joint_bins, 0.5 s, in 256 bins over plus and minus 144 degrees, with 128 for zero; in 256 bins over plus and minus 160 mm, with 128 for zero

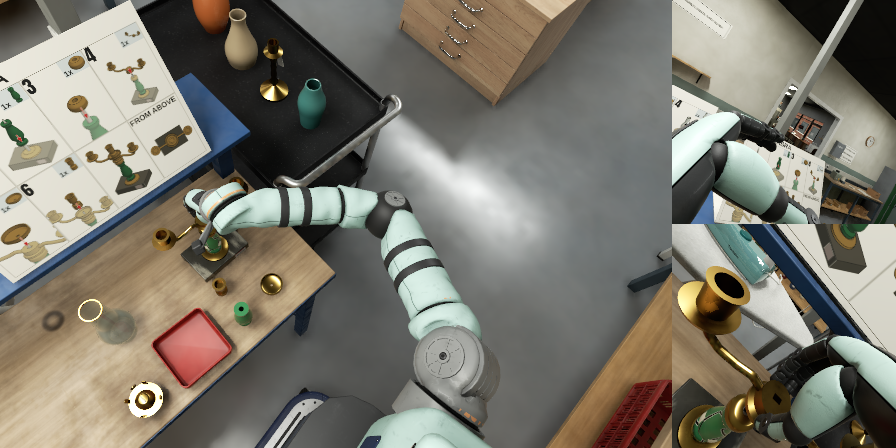R joints 55 51 -44 95 71 -95 84, 575 -236 1063, 0 0 -100, 99 -15 0, 29, tips 13 17 105, 21 59 106, 5 60 105. L joints 34 68 9 111 132 -48 65, 433 228 1434, -3 -100 -6, -96 4 -27, 81, tips 13 10 103, 18 -89 104, 3 -89 105. Torso joints 355. Base. Camera 188 -22 1952, 17 -39 -91, -80 -59 11

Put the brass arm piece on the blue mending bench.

128 129 128 129 129 127 128 47 127 129 127 128 128 128 128 128 128 128 128 128 128 128 128 128 255 128 128 128 128 128 128 128 128 128 128 128 128 128
